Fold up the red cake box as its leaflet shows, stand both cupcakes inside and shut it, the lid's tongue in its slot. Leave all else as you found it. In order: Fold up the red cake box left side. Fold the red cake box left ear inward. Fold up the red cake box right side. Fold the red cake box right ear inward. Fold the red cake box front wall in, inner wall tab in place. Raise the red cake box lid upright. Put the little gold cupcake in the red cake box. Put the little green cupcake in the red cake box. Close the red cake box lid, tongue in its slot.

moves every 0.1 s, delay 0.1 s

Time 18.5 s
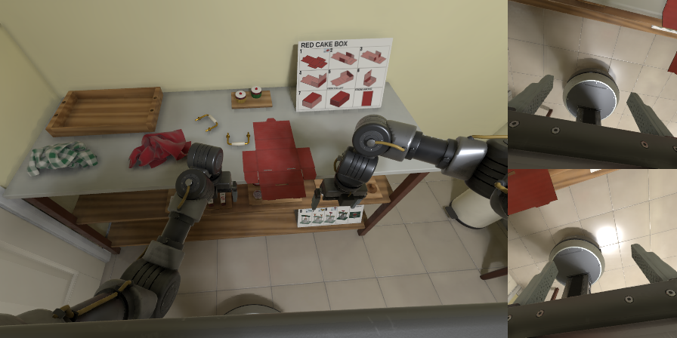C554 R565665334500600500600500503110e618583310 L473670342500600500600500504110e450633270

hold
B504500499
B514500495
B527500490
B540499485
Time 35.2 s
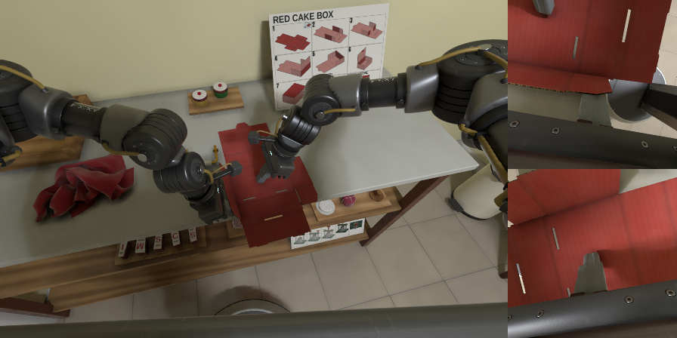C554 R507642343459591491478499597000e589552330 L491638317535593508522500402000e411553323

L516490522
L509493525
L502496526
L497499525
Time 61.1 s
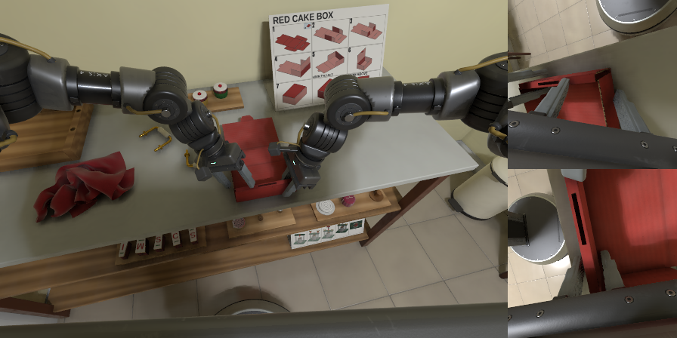C554 R525640334470595494479500598026e602554327 L495633333543589484414546523067e412546324

hold
hold
hold
hold
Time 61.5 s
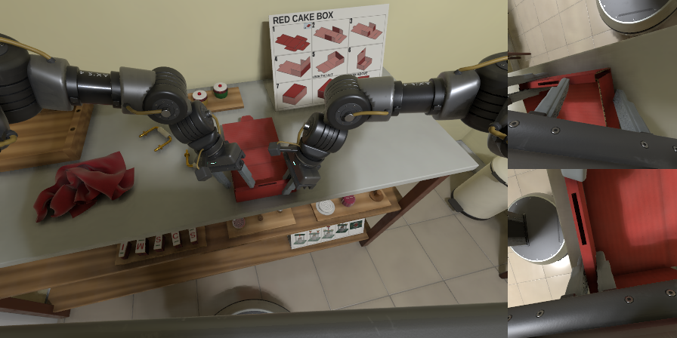C554 R525640334470595494479500598013e602554327 L495633333544588484414546523067e412546324

hold
hold
R500501502
hold
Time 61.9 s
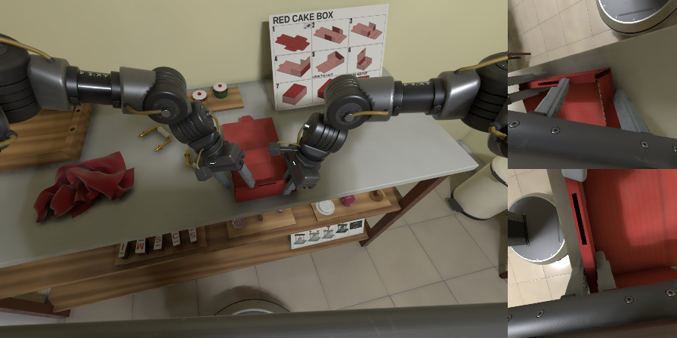C554 R525639334470595494479500598013e602554326 L495633333544589484414546523067e412546324

R500502502
hold
hold
hold
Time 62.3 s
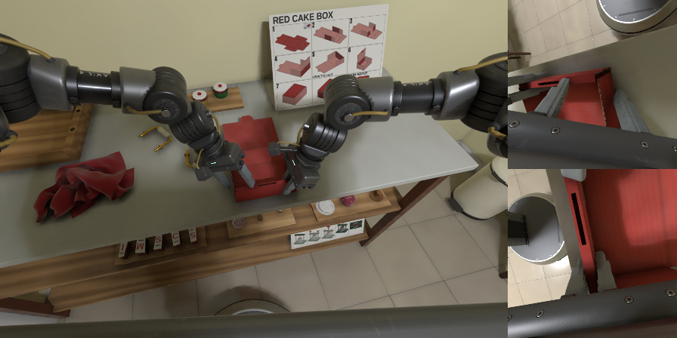C554 R524640335470595494479500598013e602554327 L495633333543589484414546523067e412546324

R501500502500500500517 L499507499
L499504499
L499500500
R500500500 L499497500
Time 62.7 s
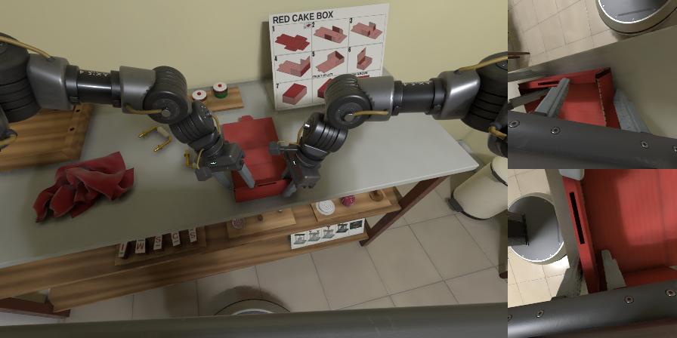C554 R525640335470595494479500598030e602554326 L495632332542589484414545522066e412545323

L499495500
L500494499
hold
hold
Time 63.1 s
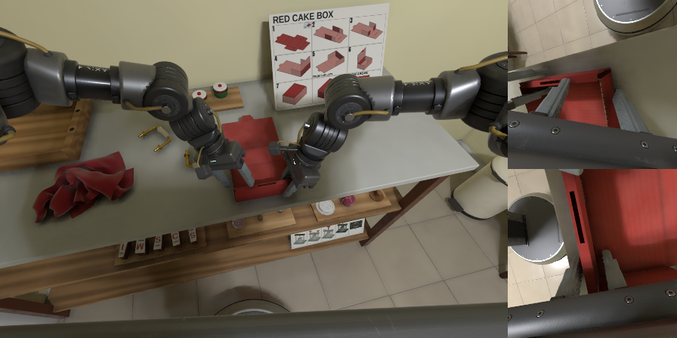C554 R525639334470595494479500598030e602554326 L495630332541590484413544523065e412543323

L500500500
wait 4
R500500499
R499499498
hold
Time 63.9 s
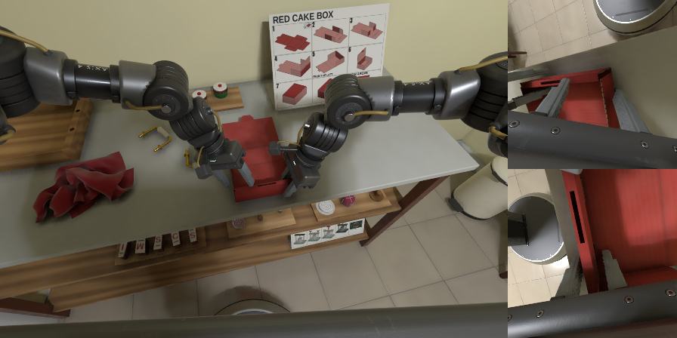C554 R525640334470595494479500598030e602554326 L495630332541590484413543523065e412543323

hold
hold
R500500500500501500477 L500476501500499500485
R500500501500502500500 L501453503499496500500
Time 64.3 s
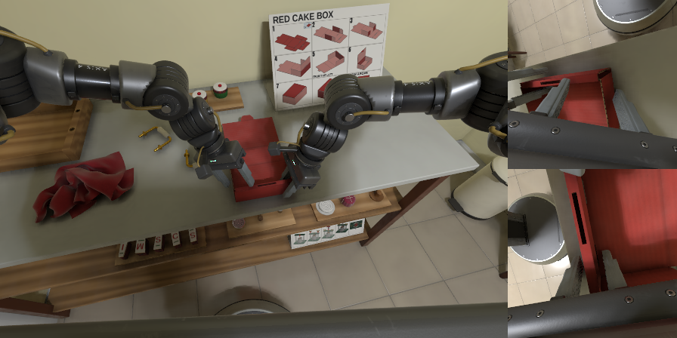C554 R524639334470595494479500598030e602554326 L495630332541590484413543522065e412542323

R500499500 L502443511496487500500
L503450518492476500500
L503459527490469500500e495483496
L503468529490467499500e498488497
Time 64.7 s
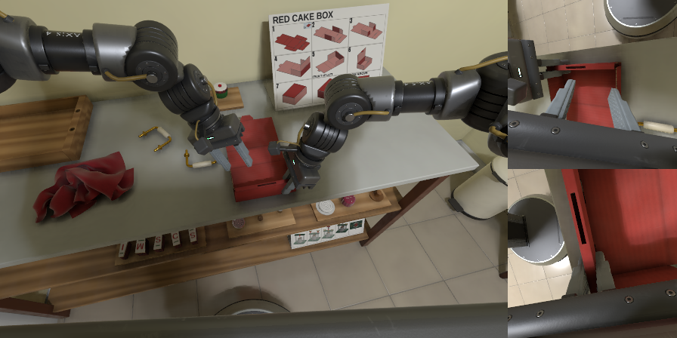C554 R524639334470595494480500598011e602554326 L495609338544589488410544499050e409531321

R500500500504500501500 L503472530490465499500e500492498
R501499498509500502500 L503474529489465499500e502494499
R501498497516500503500 L503474529489465500500
R501498496521500504500 L503475529490465500500
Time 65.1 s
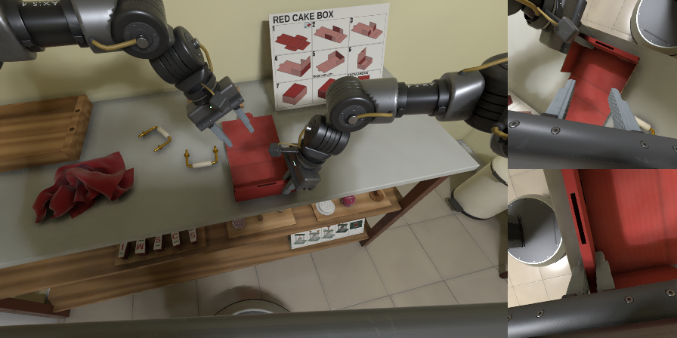C554 R525639334468595502481492598011e605554325 L497598349549587497423541452050e410528320

R501498496524500505500 L503476528490465500500
R501498496525500506500e516516490 L503476529490465499500
R500498496525500506500 L502475529490465499500
R500498496524500505500 L501475529490465500500
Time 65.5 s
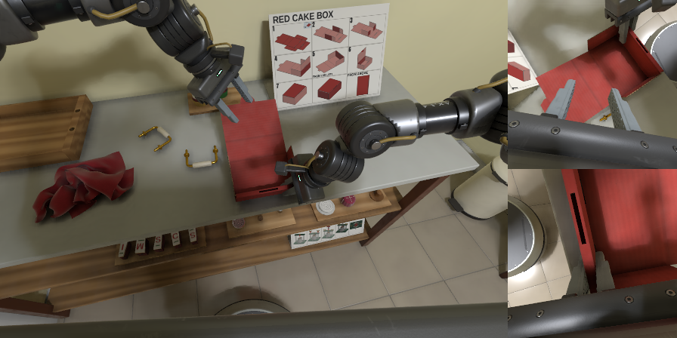C554 R525638332462587532482459589011e611561321 L498588361548587508456532416050e414525321

R500498497520500504500 L502476529489466500500
R501498498516500503500 L503479529490466500500
R501499499509500502500 L506490528491469499500
R501500500 L508500525493474500500
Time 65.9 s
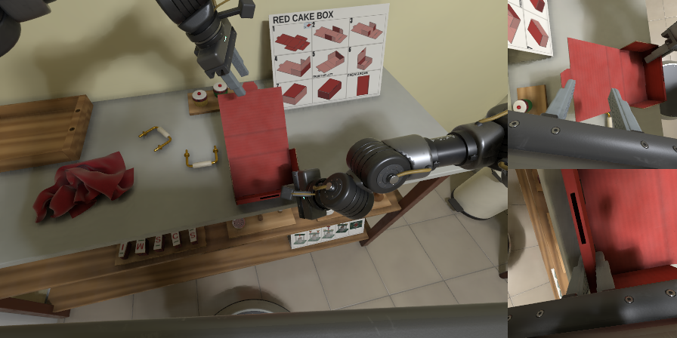C554 R525637331458575552484438577011e616571316 L498580372543589515495519402050e421521322

L505505516495484500500
hold
hold
hold
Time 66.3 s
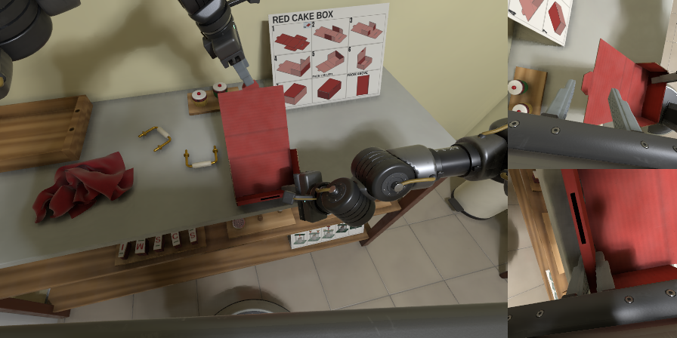C554 R525637331458573554485436575011e618574313 L500580378539590519520512403050e429521323

hold
hold
hold
L501500501
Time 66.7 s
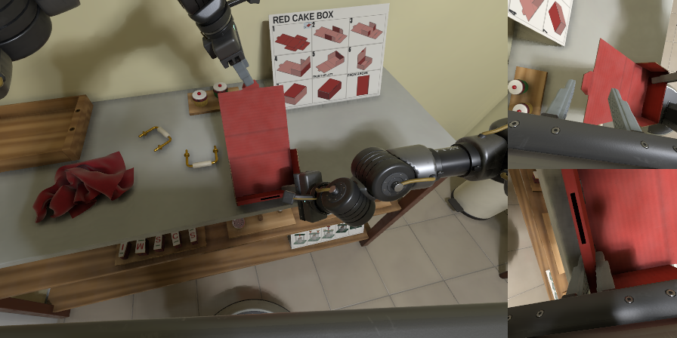C554 R525637331458573554485436575011e618574313 L500580378539590519520512403050e429521323

hold
hold
hold
L501509501
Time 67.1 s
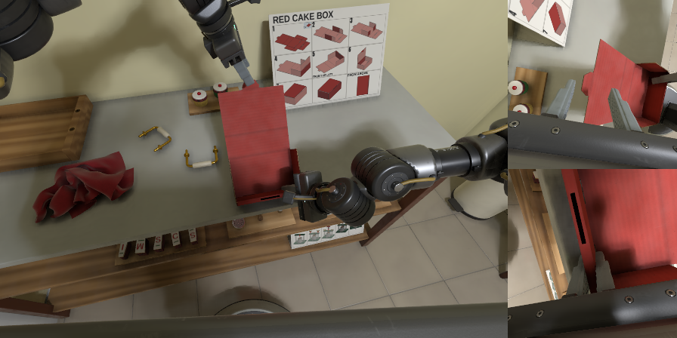C554 R525637331458573554485436575011e618574314 L500580379539590519519512403050e429521323

L503518503
L505522503
L506519504e504508502
L504511502
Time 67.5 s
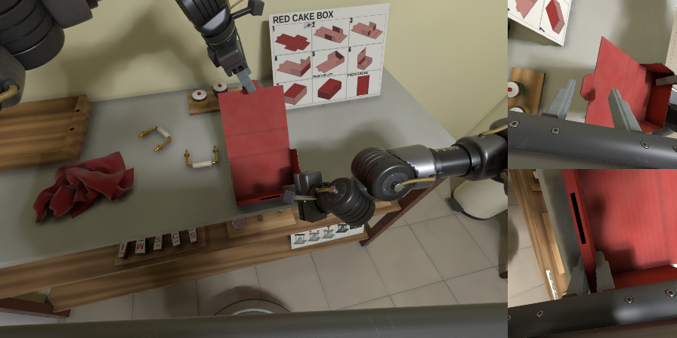C554 R525637331458573554485436575011e618574313 L502586380539590519519512403050e430525324

hold
hold
hold
hold
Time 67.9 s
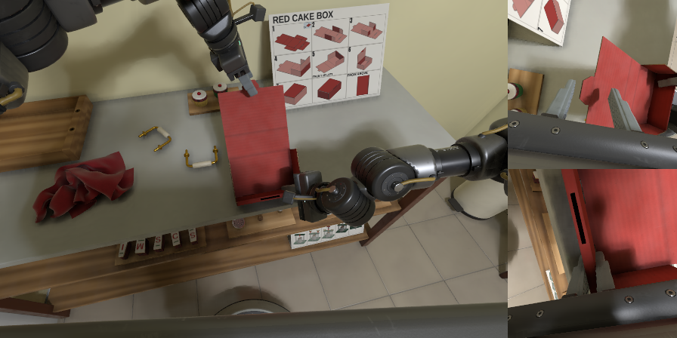C554 R525637331458573554485436575011e618574314 L502588380539590519519512403050e431525324

hold
L500500500500500500460
L500500500500500500460
L500500500500500500460
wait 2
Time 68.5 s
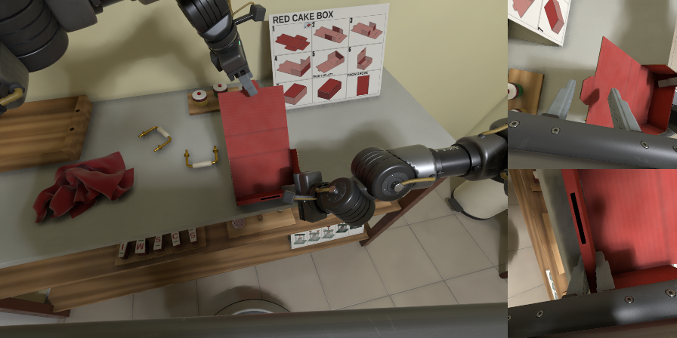C554 R525637331458573554485436575011e618574314 L502588380539590519519512403042e431525324

L500500499500500500465
L500500499
hold
hold
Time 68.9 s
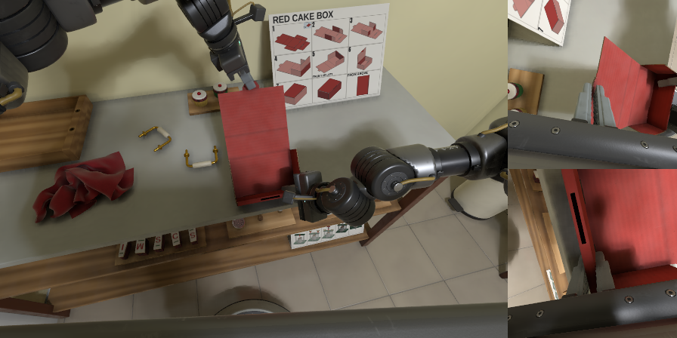C554 R525637331458573554485436575011e618573314 L503588380539590519520512403001e431525324

hold
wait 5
L499499499
hold
hold
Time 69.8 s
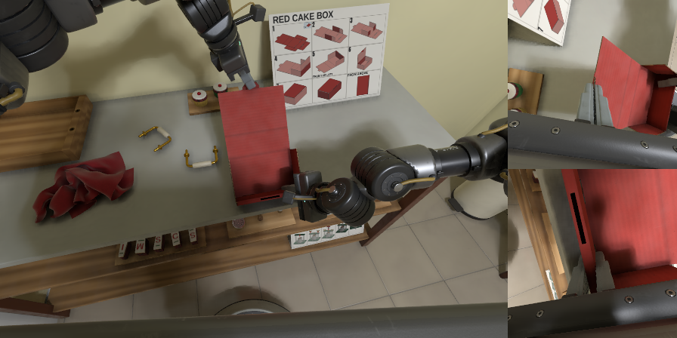C554 R525637331458573554485436575011e618574314 L502588380539590519520512403001e430526324

hold
R499500500496500500500 L499507506505500501500
R499500501492500499500 L497515512510500502500
R499500501489500498500 L496523517515501503500
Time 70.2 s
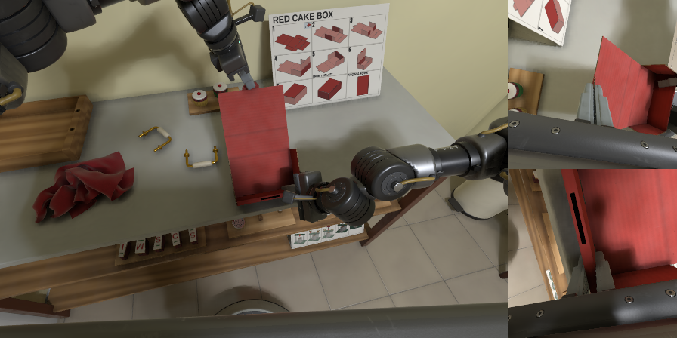C554 R525637331458574553485437576011e617572315 L502589381539590521520514403001e430526324

R499500502487500497500 L495527519517501503500
R500501501485500497500 L495532519519501504500
R500501502484500497500 L496534518520500504500
R500501502484500497500e490480508 L496537517521500505500
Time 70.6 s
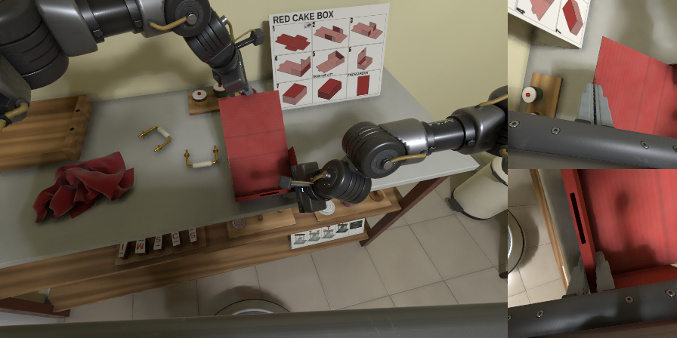C554 R525638332461584538483453587011e612562320 L501600388535584541519537409001e426534325

R500501503484500496500 L496540517522501505500
R500502503484500496500 L496541515522501505500e496533501
R500502502484500496500 L496540512521501504500e498533499
R500501502485501496500 L497537509519500504500e500531499
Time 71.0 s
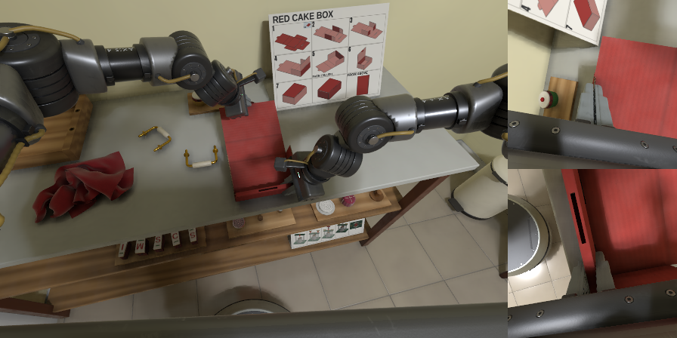C554 R525638333465592517481475595011e608555323 L499615395530570564515563424001e424547326

R500501501487501497500 L498535507517500504500e503532498
R500501502489501497500 L499529505515500504500e507525498
R500503500491500498500 L499523501512501503500
L500497494507501502500
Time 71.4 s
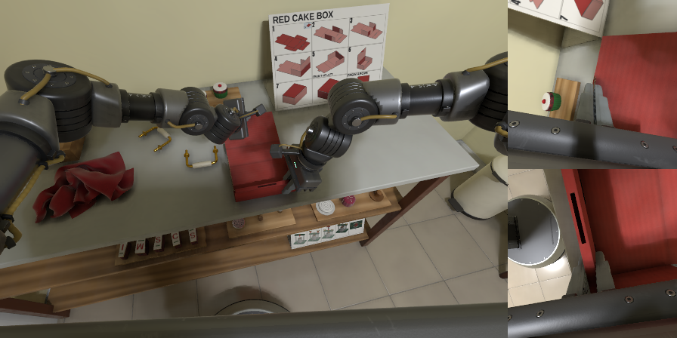C554 R524639334468595499480495598011e603553325 L499629397527554580512580441001e425559325

R500501500499500499500 L502474485
L506462474502501501500
L509465465e491482500
R500501502501501500500 L512473456501501500500e495490500
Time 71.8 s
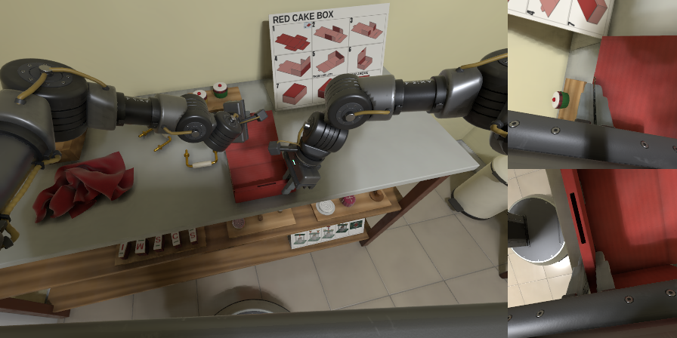C554 R524639334470595493480500598011e602553326 L499623393525548584511585448001e422556325

L513480452502501500500e499499500
L512489451503501501500e504512499
R500500502 L511496455503501501500
R500496503496500499500 L508497471499501500500
